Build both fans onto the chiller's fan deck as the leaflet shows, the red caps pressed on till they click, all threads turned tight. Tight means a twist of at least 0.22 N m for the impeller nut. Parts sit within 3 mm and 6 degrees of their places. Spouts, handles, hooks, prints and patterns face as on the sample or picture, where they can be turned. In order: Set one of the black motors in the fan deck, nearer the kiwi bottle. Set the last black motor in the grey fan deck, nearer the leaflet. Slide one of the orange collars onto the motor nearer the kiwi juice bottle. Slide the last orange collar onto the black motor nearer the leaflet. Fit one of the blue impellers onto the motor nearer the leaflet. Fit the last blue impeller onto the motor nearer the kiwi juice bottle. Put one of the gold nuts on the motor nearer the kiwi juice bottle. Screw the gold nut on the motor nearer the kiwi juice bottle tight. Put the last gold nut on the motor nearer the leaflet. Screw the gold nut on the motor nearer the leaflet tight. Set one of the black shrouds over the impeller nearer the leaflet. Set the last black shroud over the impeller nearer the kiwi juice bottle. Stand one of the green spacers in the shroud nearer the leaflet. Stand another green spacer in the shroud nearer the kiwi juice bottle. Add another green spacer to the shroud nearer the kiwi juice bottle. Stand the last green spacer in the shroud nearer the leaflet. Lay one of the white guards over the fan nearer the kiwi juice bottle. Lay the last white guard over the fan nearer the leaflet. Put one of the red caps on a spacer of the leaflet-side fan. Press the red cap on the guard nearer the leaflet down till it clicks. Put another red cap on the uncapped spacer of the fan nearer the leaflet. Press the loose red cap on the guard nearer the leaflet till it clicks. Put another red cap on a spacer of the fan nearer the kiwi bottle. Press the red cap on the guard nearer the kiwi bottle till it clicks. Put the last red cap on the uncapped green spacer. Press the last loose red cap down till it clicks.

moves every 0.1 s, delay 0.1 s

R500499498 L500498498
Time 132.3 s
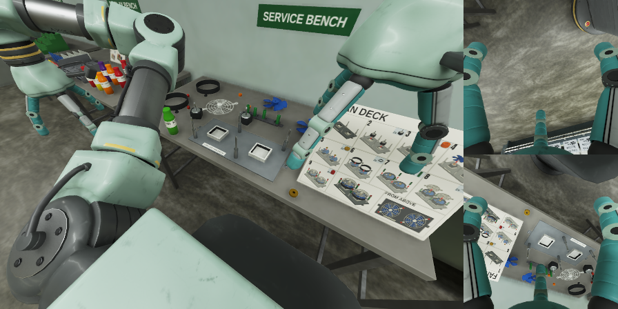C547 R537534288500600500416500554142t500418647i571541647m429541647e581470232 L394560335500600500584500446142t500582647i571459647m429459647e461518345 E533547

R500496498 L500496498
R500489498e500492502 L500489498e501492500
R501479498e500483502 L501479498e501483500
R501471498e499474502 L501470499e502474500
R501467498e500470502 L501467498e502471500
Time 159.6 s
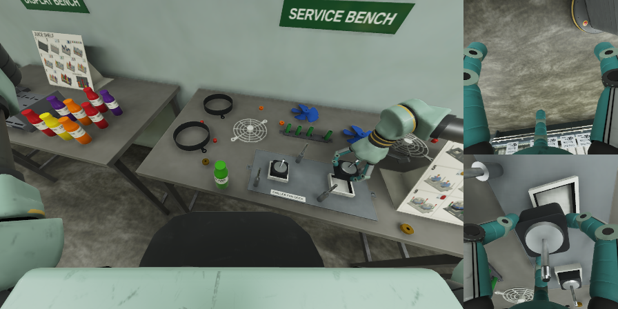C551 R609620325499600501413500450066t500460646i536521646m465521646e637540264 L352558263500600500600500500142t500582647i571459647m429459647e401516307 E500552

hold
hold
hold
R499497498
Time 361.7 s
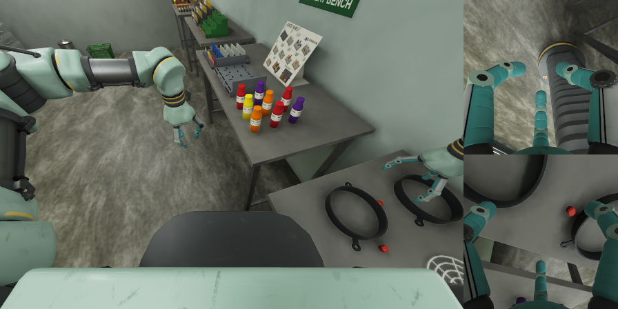C551 R654615310499600500402499481126t500429647i561535647m438536647e643548241 L457598346500600500593500536048t500532646i528484646m472484647e398529309 E500552

R568512487500512499500
R559510488500510499500e496498527 Le502501501
R548508490500507499500
R531503494
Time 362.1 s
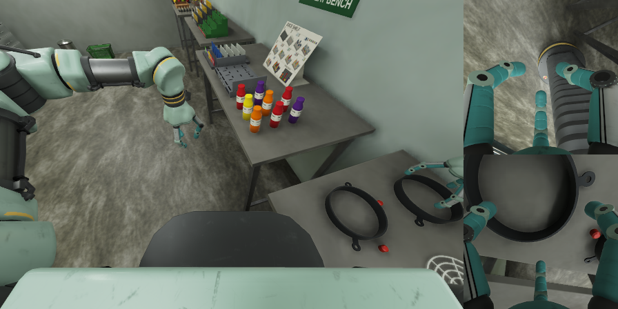C551 R677621306499600499400499495126t500429647i561535647m438536647e642548247 L457598346500600500593500536048t500532646i528484646m472484647e398529309 E500552

hold
R505498497501501499500
hold
hold
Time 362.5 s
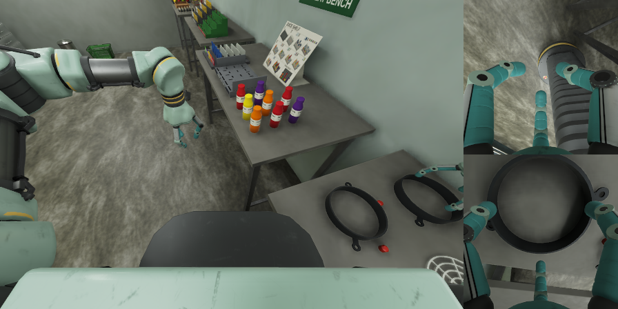C551 R683621306500600500400500497126t500429647i561535647m438536647e642547250 L457598346500600500593500536048t500532646i528484646m472484647e398529308 E500552

hold
hold
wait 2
R497498499
hold
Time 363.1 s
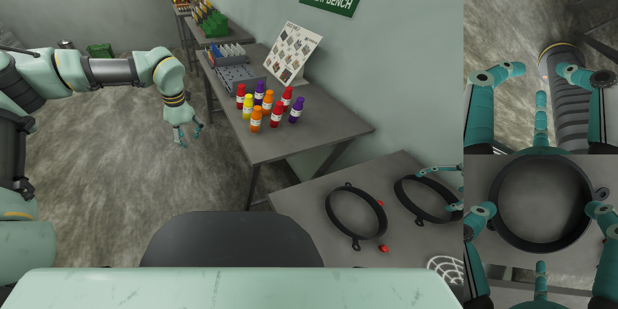C551 R684621305500600500400500497126t500429647i561535647m438536647e642548249 L457598346500600500593500536048t500532646i528484646m472484647e398529309 E500552

hold
hold
hold
R499502498500497500500
R499506498500494500500
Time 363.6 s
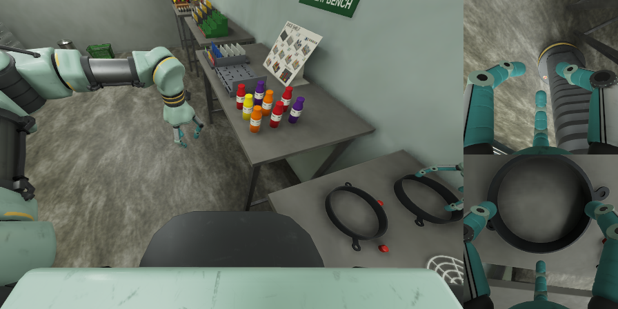C551 R683621306500600500400500497126t500429647i561535647m438536647e642548249 L457598346500600500593500536048t500532646i528484646m472484647e398529309 E500552

R499513498500489500500
R499518498500485500500
R499523498500485500500
R499525498500487500500
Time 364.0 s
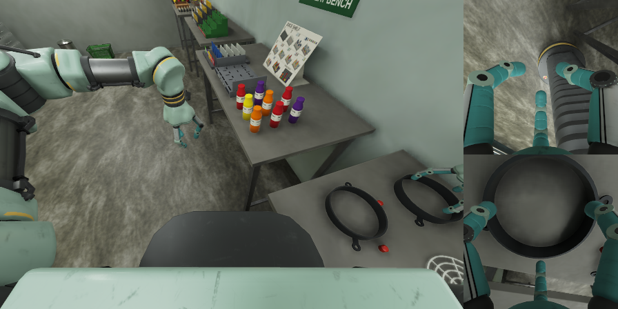C551 R683626305500600500401500486126t500429647i561535647m438536647e642548250 L457598346500600500593500536048t500532646i528484646m472484647e398529309 E500552

R499524498
R499521498500495499500
R499514498
hold
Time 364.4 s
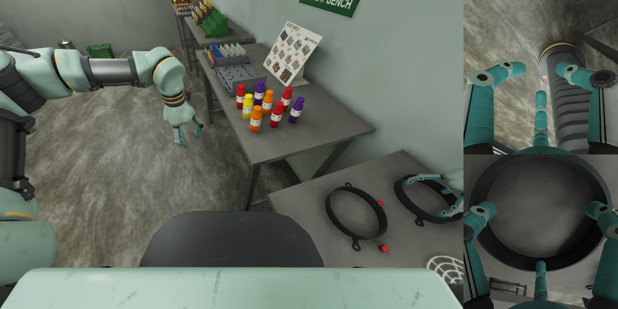C551 R683634305500600500403500477126t500429647i561535647m438536647e641551253 L457598346500600500593500536048t500532646i528484646m472484647e398529309 E500552

hold
R498499499
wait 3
Rt500493498i506504498m495503498
Rt500480493i517510494m483510494
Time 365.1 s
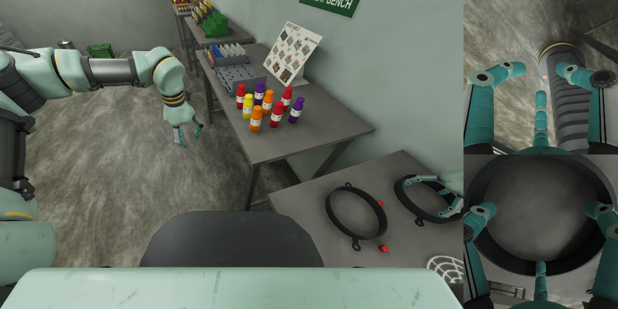C551 R683635305500600500403500476126t500429647i561535647m438536647e641552253 L457598346500600500593500536048t500532646i528484646m472484647e398529309 E500552

Rt500471487i528516487m473516487
Rt500470483i528517484m472516484
Ri527516483m473516483
Rt500473484
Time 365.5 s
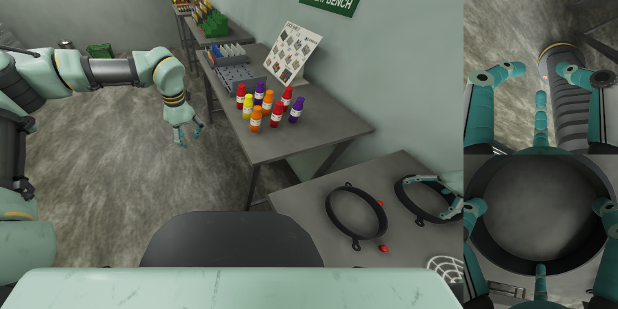C551 R683635305500600500403500476142t500418643i569537646m431538646e641552254 L457598346500600500593500536048t500532646i528484646m472484647e398529309 E500552

Rt500468479i531521476m468521476
Rt500464475i535525470m464524470
Rt500460470i539527464m460527464
R496493500t500456466i543530458m457529458
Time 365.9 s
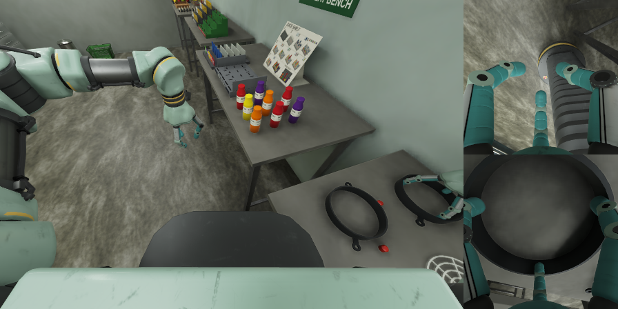C551 R683635305500600500403500476142t500417642i569537648m431537648e641552254 L457598346500600500593500536048t500532646i528484646m472484647e398529309 E500552

R491484501500501500500t500454461i546531449m454531449
R479472505501502500500t500452458i548533442m451533442
R465462510501503500500t500452457i549535441m451534441
R453457513500504500500t500451457m451535441
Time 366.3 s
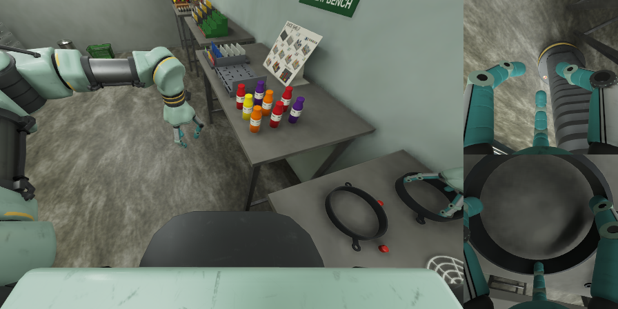C551 R679629307500600500403500478142t500416640i569536648m431536648e642549249 L457598346500600500593500536048t500532646i528484646m472484647e398529308 E500552

R447455516500505500500t500451456
R444456517500506500500t500450456i549535441
R443457518500507500500m452535441
R442459518500507500500t500450456i549535441
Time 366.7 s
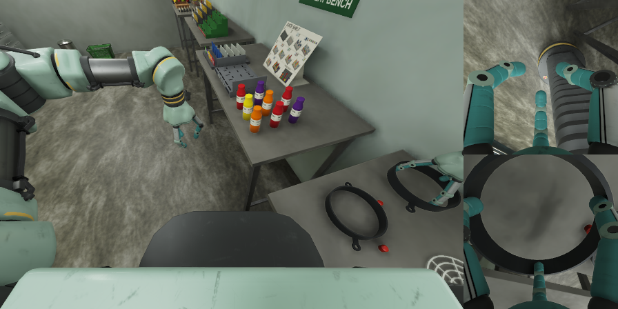C551 R665618312500600500402500482142t500416641i569536648m431536648e643547245 L457598346500600500593500536048t500532646i528484646m472484647e398529309 E500552

R442459518500506500500i548536440
R441460517500506500500t500450455m452536440
R441460517500506500500t500450455m452536441
R447464515t500449455e495487520
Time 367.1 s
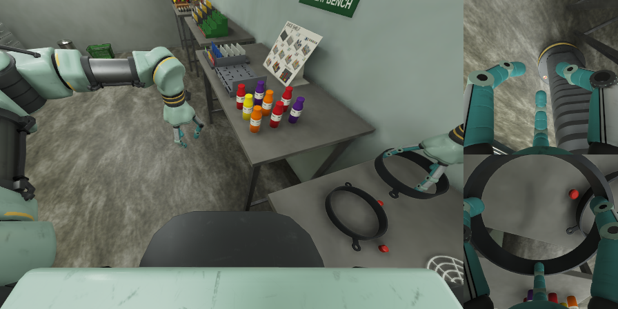C551 R647606317500600500401500489142t500418641i569537648m430537648e642545246 L457598346500600500593500536048t500532646i528484646m472484647e398529309 E500552

R456471513500504500500e495485520
R470480508t500448454i548534441e496488516
R483488504t500447454e497492511
Rm453533441e499499506
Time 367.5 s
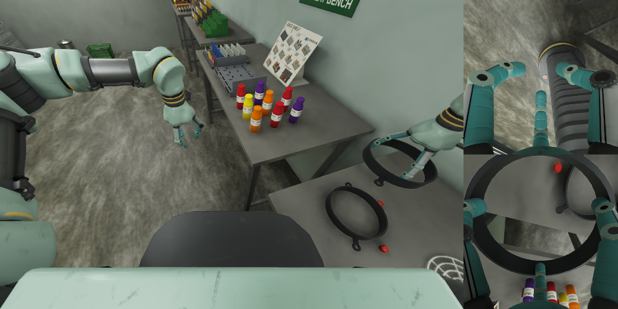C551 R634597322501600500400501494142t500420642i569540648m431539648e642541251 L458598346500600500593500536048t500532646i528484646m472484647e398529308 E500552

R497497499500500501500t500447453
Rt500446453
Rt500446453
Rt500446453
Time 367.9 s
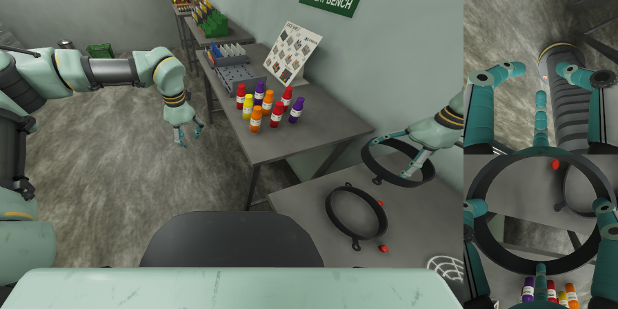C551 R633597322500600500400500494142t500421643i569540648m431540648e641542251 L458598346500600500593500536048t500532646i528484646m472484647e398529309 E500552

Rt500446453
Rt500446453 B499500497
Rt500446453 B496500490
R499498498t500446453 B492499480
Rt500446453 B488499470
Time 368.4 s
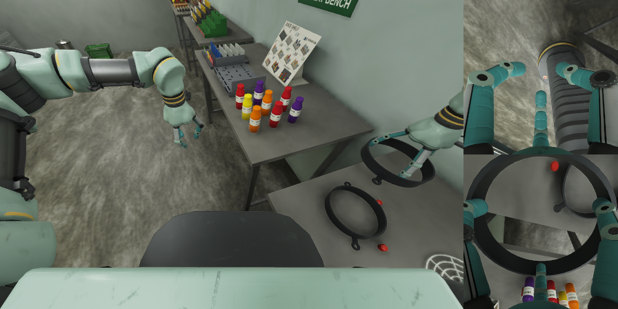C552 R633597321500600500400500494142t500421643i569540648m431540648e642542248 L458599346500600500593500536048t500532646i528484646m472484647e399529308 E500552

Rt500446453 B484499461
Rt500446453i548532441 B481499452
Rt500445453 B477498443
Rt500445454 B475498435
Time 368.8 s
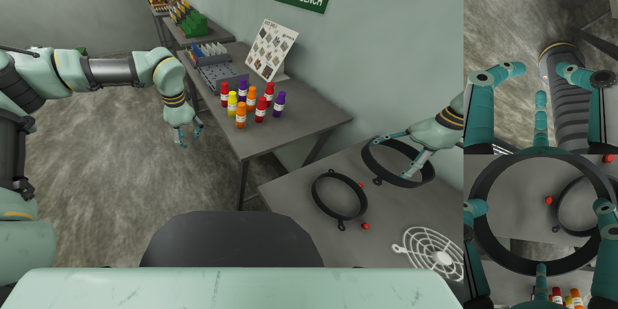C552 R633597321500600500400500494142t500422642i570543647m431543647e642542246 L458598345500600500593500536048t500532646i528484646m472484647e400529309 E500552

Rt500445454m452529442 B472498429
Rt500445454m452529442 B470499424
Rt500445454i547529442m451528442 B468499420
Rt500445454 B467499417
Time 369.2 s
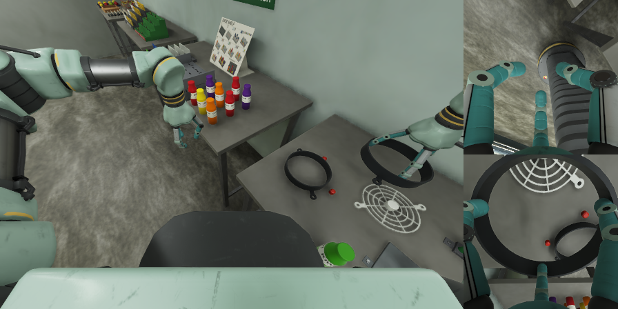C552 R633597321500600500400500494142t500422642i570542647m431543647e642542244 L457598346500600500593500536048t500532646i528484646m472484647e400529309 E500552

Rt500445454 B467499416
Rt500445454i548529442 B466499416
Rt500445454 B467498416
Rt500445454m451528442 B468498418
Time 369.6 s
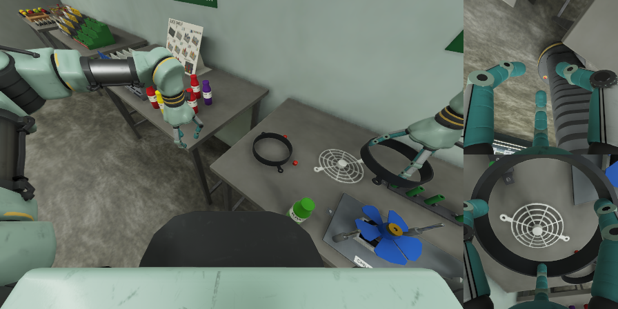C551 R633597322500600500400500494142t500422642i570542647m431543647e642542245 L457598346500600500593500536048t500532646i528484646m472484647e401529310 E500552

Rt500445454 B469499422
Rt500445454m451528442 B471499427
Rt500445454 B473499432
Rt500445454i548528442m451527442 B476499439
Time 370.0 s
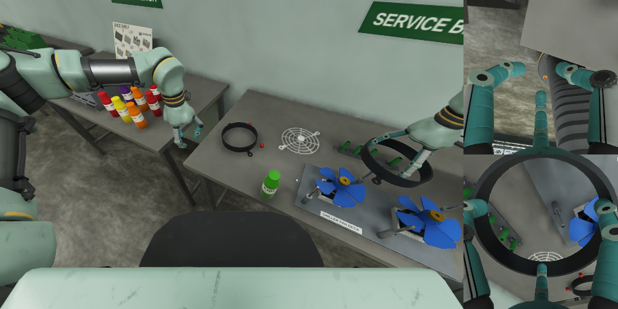C551 R633597322500600500400500494142t500421642i570542647m431542647e642542247 L457598346500600500593500536048t500532646i528484646m472484647e400529310 E500552

Rt500445454 B479499447
Rt500445454 B483498456
B486498465
Rt500446454m450528442 B490499475
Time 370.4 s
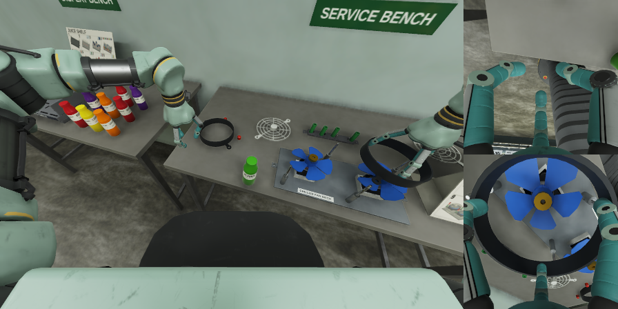C551 R633597322500600500400500494142t500421642i570541647m431542648e642542250 L457598347500600500593500536048t500532646i528484646m472484647e399529310 E500552

Rt500446454 B494500485
Rt500446454
Rt500446454i548529442m450527442
Rt500446454i548529442
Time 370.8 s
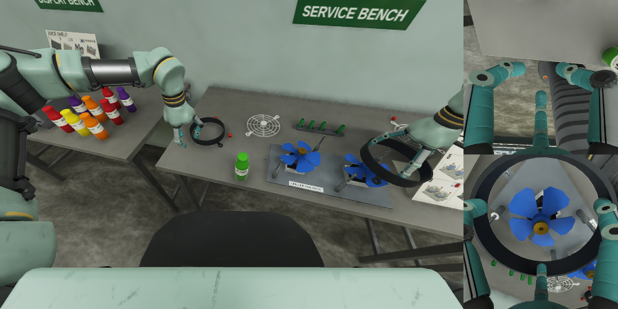C551 R633597322500600500400500494142t500421642i570541647m431542647e641542252 L457598347500600500593500536048t500532646i528484646m472484647e398529309 E500552

Rt500446454i548529442
Rt500446454i549528442m450527442
Rt500446454i549528442
Rt500446454
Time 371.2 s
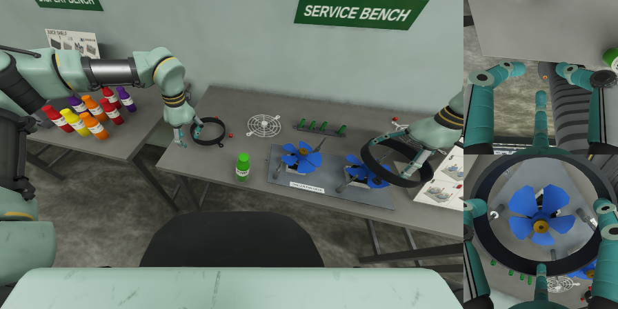C551 R633597322500600500400500494142t500420642i570541647m431541647e642542251 L458598346500600500593500536048t500532646i528484646m472484647e398529308 E500552

Ri549529442
Rt500446454
hold
Rt500447454m450528442
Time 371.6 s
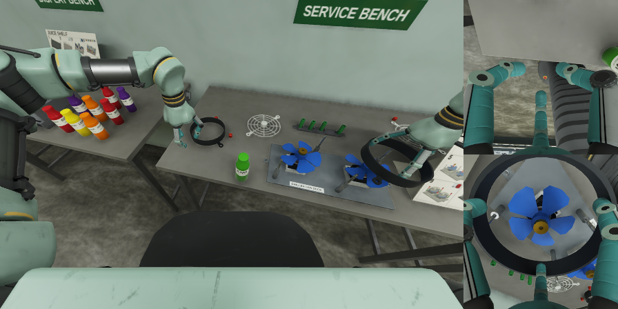C551 R633597322500600500400500494142t500420642i569541648m431541647e641542251 L457598346500600500593500536048t500532646i528484646m472484647e398529309 E500552

Rt500447454
Rt500447454
Rt500447454
Rt500447454
R496498502500501500500t500447454m450528442
R491498508500504500500t500447454
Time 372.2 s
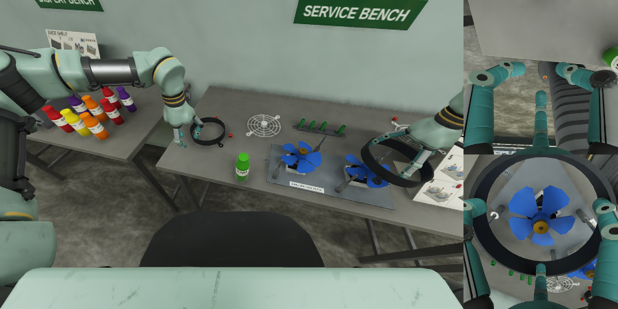C551 R633597322500600500400500494142t500420642i569541648m431540647e641542251 L457598346500600500593500536048t500532646i528484646m472484647e398529309 E500552

R486500513500508500500t500447454
R483502518500512500500t500447454
R484503515500512500500t500447454i550529442
R489501510t500447454
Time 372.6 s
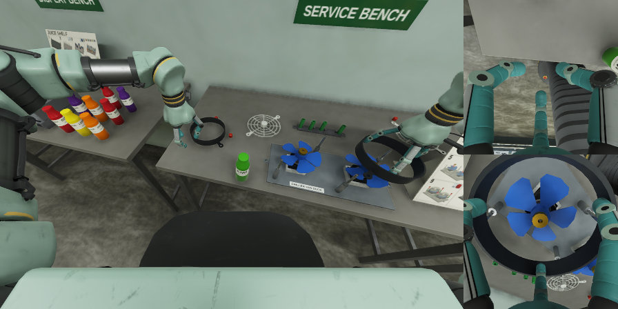C551 R629598327500600500400500504142t500420642i569541648m431540647e640541257 L457598346500600500593500536048t500532646i528484646m472484647e398529309 E500552

R494500504500504500500t500447454
Rt500447454
Rt500448454
Rt500448454
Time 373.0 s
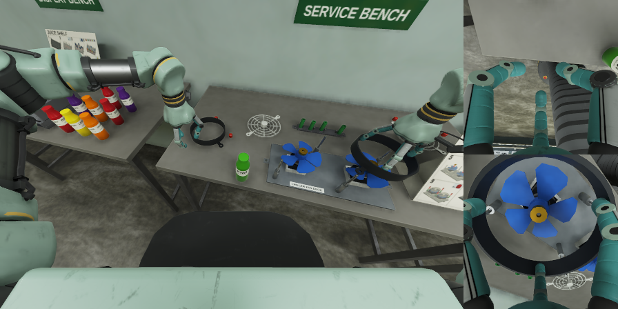C551 R628598328500600500400500507142t500419642i568540648m430539647e640541258 L458598346500600500593500536048t500532646i528484646m472484647e398529309 E500552

Rt500448454i550529441
Rt500448454
Rt500448454
R499499498500500499500t500448454
R500501498500500497500t500448455
R500504498500500496500t500448455m451530442
R500505498500500496500t500448455
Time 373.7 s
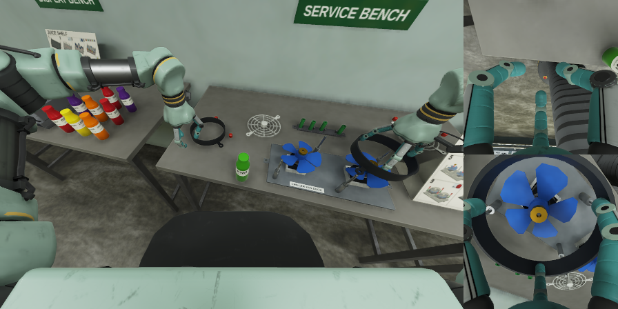C551 R628599328501600500400501507142t500419641i568540648m430539647e640541258 L458598346500600500593500536048t500532646i528484646m472484647e398529309 E500552

R500506499500500497500t500448455
R500506499t500448455
R499506499t500448454
R499506498t500448454
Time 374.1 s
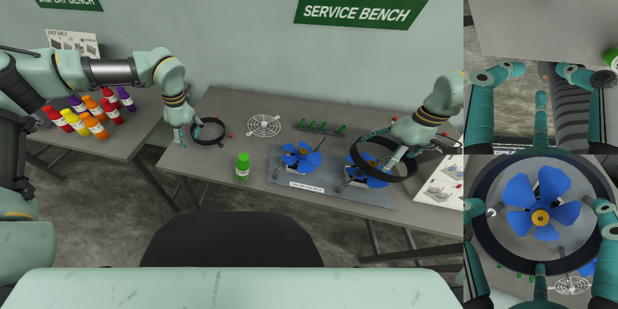C551 R628601328504600499400504507142t500419641i569540648m430539648e639541258 L458598346500600500593500536048t500532646i528484646m472484647e398529309 E500552

Rt500448455
Rt500447455
hold
Rt500448454
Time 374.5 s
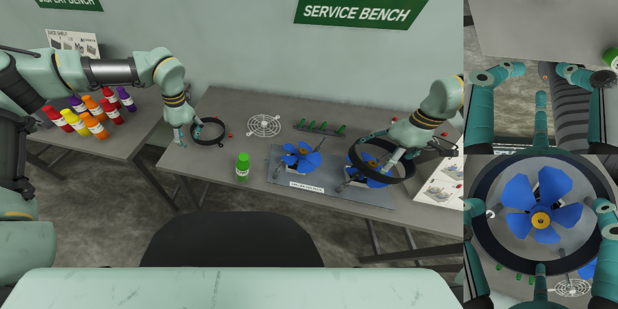C551 R629603328504600499400504507142t500419641i569540648m431539648e640542258 L458598346500600500593500536048t500532646i528484646m472484647e398529308 E500552

Rt500448454
Rt500448454
Rt500448454
Rt500448454
R499498499t500448454
Rt500448455
Rt500448455m451530442
Rt500448455
Rt500448454
Rt500447454
Rt500447455
hold
R499500499t500448454
R499508499t500448454
R499517499t500448454
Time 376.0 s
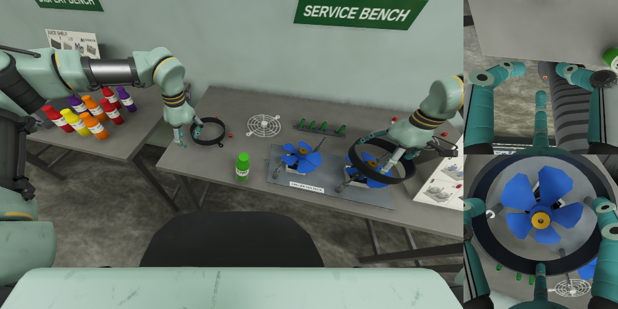C551 R629603328504600499400504507142t500419642i569539648m431540648e640542258 L458598346500600500593500536048t500532646i528484646m472484647e398529309 E500552

R499526498t500448454
R499531498t500448454
R499530498t500448454
R499525499t500447455
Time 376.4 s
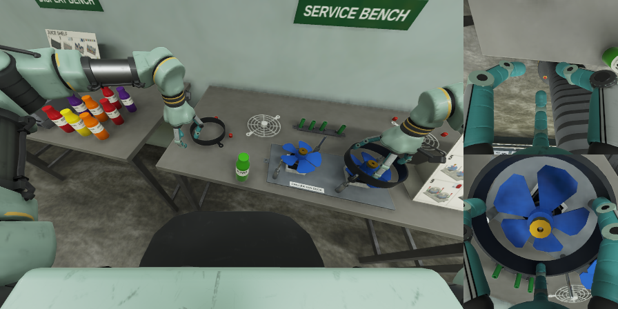C551 R629611328504600499400504507142t500419641i570540647m431540648e640544259 L458598346500600500593500536048t500532646i528484646m472484647e398529309 E500552

R499517499
R499509499t500469484i514509490m485509490
R499505498t500487498i497499497m502499497
R499502498500500499500t500491500i493498498m506498498
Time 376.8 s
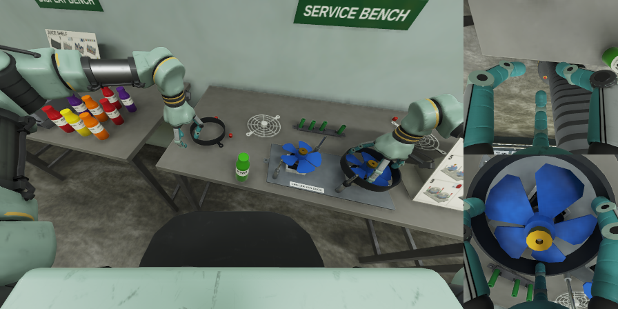C551 R628617328504600499400504507142t500416642i569536647m432537647e639546259 L458598346500600500593500536048t500532646i528484646m472484647e398529308 E500552

R501500498t500499503i495501500m504501499
R502498498t500509504i496499501m504499501
R502495499t500511503m502499501
R500492499i498499500
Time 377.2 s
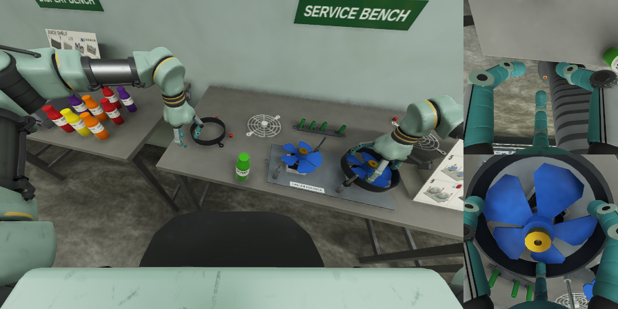C551 R629618328505600499400505507134t500421646i563536647m437536647e639546259 L458598346500600500593500536048t500532646i528484646m472484647e398529309 E500552

R499487499t500506500m501499500
R498483499t500504500
R498480499i499500500
R498481498t500499500i498499500m502499500
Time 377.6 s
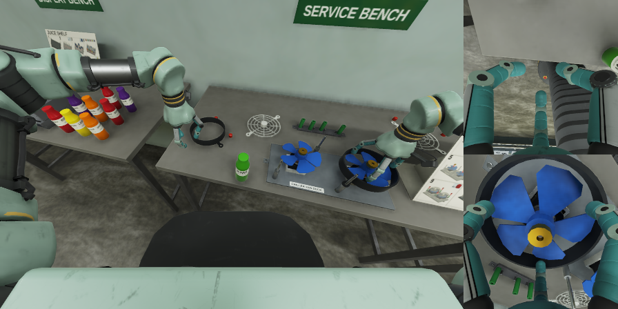C551 R629614328505600499400505507128t500427647i562536646m438536647e639546259 L457598346500600500593500536048t500532646i528484646m472484647e398529309 E500552

R499486498t500499500i499500500m501500500
Rt500501500i501500500m500501500
Ri501500500m499501500
Rm499500500
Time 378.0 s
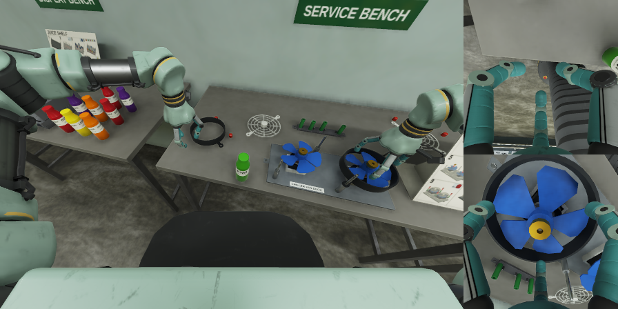C551 R629611328505600499400505507127t500428647i561535646m439536647e640544259 L458598346500600500593500536048t500532646i528484646m472484647e398529309 E500552

hold
hold
hold
hold
